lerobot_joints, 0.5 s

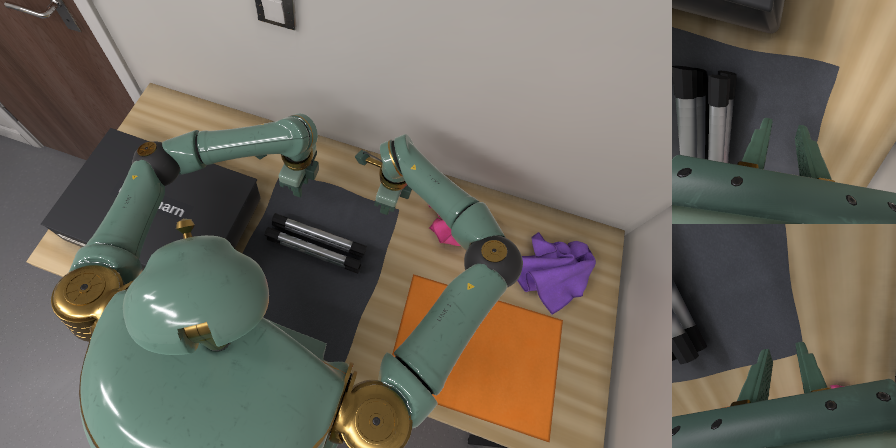R joints 110 25 -108 81 -108 90 -62, 581 -137 861, 0 0 -100, 100 0 0, 30. L joints 90 20 -76 88 119 -122 16, 543 77 872, 0 -1 -100, 100 0 0, 29. Torso joints 230. Base. Camera 61 -181 1838, 39 13 -91, 36 -93 2
{"right_j1.pos": 109.9, "right_j2.pos": 25.0, "right_j3.pos": -108.2, "right_j4.pos": 81.4, "right_j5.pos": -108.1, "right_j6.pos": 90.5, "right_j7.pos": -62.4, "right_grip.pos": 27, "left_j1.pos": 89.6, "left_j2.pos": 20.4, "left_j3.pos": -76.2, "left_j4.pos": 87.5, "left_j5.pos": 119.1, "left_j6.pos": -121.5, "left_j7.pos": 16.2, "left_grip.pos": 27, "t1.pos": 230.3, "forward.pos": 0.0, "left.pos": 0.0, "turn_left.pos": 0.0}

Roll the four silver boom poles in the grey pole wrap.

{"right_j1.pos": 105.0, "right_j2.pos": 22.3, "right_j3.pos": -108.6, "right_j4.pos": 79.0, "right_j5.pos": -109.8, "right_j6.pos": 86.3, "right_j7.pos": -59.6, "right_grip.pos": 27, "left_j1.pos": 83.2, "left_j2.pos": 20.8, "left_j3.pos": -73.2, "left_j4.pos": 78.7, "left_j5.pos": 109.2, "left_j6.pos": -117.0, "left_j7.pos": 3.2, "left_grip.pos": 27, "t1.pos": 230.3, "forward.pos": 0.0, "left.pos": 0.1, "turn_left.pos": 0.0}
